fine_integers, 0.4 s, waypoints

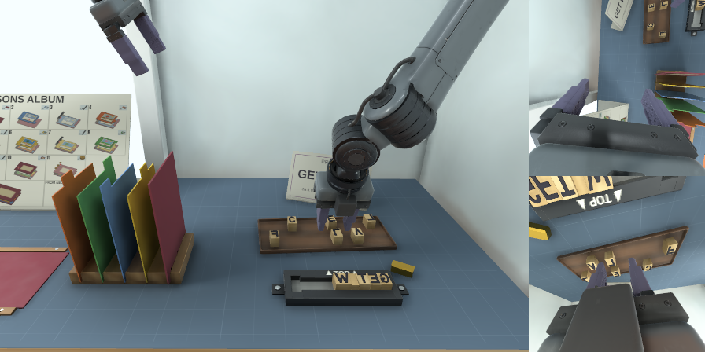R 124 -317 74, 36 -10 -93, 28 96 1, 42. L 372 2 372, 13 -45 -89, -88 36 -31, 94. Base. Camera -403 -20 442, 87 -25 -41, -28 -96 0
12361,-31747,7378,3871,27338,-650,4175,37244,163,37243,15551,-24856,6971,9400,0,0,0

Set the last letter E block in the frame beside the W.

16477,-33123,7434,12797,24812,-2447,4175,37236,171,37241,15550,-24857,6972,9400,-8,3,-1
